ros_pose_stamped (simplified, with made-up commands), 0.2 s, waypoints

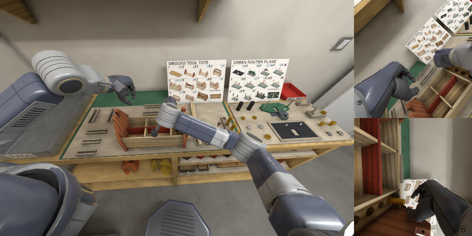R 545 88 173, 53 -42 -74, 66 75 5, 16, tips 15 25 124, 15 69 126, 6 44 70, -10 40 65, -22 39 57. L 448 250 312, 18 -2 -98, -98 13 -18, 5, tips 15 -32 124, 16 -62 126, 6 -43 74, -10 -41 66, -21 -39 60. Base. Head 9 49. Camera 111 14 622, 65 10 -75, 15 -99 0
right_pose: {position: {x: 0.5454, y: 0.0882, z: 0.1732}, orientation: {x: 0.339, y: 0.868, z: -0.108, w: 0.346}}
right_gripper: {position: 0.0162}
right_thumb: {thumb_x: 0.0151, thumb_y: 0.0252, thumb_z: 0.1242}
right_index: {index_x: 0.0154, index_y: 0.0690, index_z: 0.1256}
right_middle: {middle_x: 0.0060, middle_y: 0.0437, middle_z: 0.0701}
right_ring: {ring_x: -0.0101, ring_y: 0.0400, ring_z: 0.0648}
right_little: {little_x: -0.0218, little_y: 0.0393, little_z: 0.0570}
left_pose: {position: {x: 0.4478, y: 0.2504, z: 0.3121}, orientation: {x: -0.655, y: 0.750, z: -0.065, w: 0.060}}
left_gripper: {position: 0.0052}
left_thumb: {thumb_x: 0.0153, thumb_y: -0.0324, thumb_z: 0.1243}
left_index: {index_x: 0.0155, index_y: -0.0618, index_z: 0.1257}
left_middle: {middle_x: 0.0063, middle_y: -0.0435, middle_z: 0.0742}
left_ring: {ring_x: -0.0100, ring_y: -0.0406, ring_z: 0.0658}
left_little: {little_x: -0.0213, little_y: -0.0389, little_z: 0.0595}
base: {forward: 0.0000, left: 0.0000, turn_left: 0.000}
head: {pan: 0.151, tilt: 0.850}

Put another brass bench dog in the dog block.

right_pose: {position: {x: 0.5885, y: 0.0937, z: 0.2462}, orientation: {x: 0.340, y: 0.870, z: -0.105, w: 0.342}}
right_gripper: {position: 0.0184}
right_thumb: {thumb_x: 0.0152, thumb_y: 0.0234, thumb_z: 0.1242}
right_index: {index_x: 0.0152, index_y: 0.0706, index_z: 0.1256}
right_middle: {middle_x: 0.0061, middle_y: 0.0437, middle_z: 0.0727}
right_ring: {ring_x: -0.0102, ring_y: 0.0403, ring_z: 0.0654}
right_little: {little_x: -0.0210, little_y: 0.0393, little_z: 0.0591}
left_pose: {position: {x: 0.4481, y: 0.2500, z: 0.3125}, orientation: {x: -0.659, y: 0.748, z: -0.064, w: 0.057}}
left_gripper: {position: 0.0066}
left_thumb: {thumb_x: 0.0147, thumb_y: -0.0321, thumb_z: 0.1244}
left_index: {index_x: 0.0154, index_y: -0.0612, index_z: 0.1255}
left_middle: {middle_x: 0.0060, middle_y: -0.0445, middle_z: 0.0731}
left_ring: {ring_x: -0.0099, ring_y: -0.0404, ring_z: 0.0651}
left_little: {little_x: -0.0214, little_y: -0.0393, little_z: 0.0591}
base: {forward: -0.0005, left: 0.0000, turn_left: 0.000}
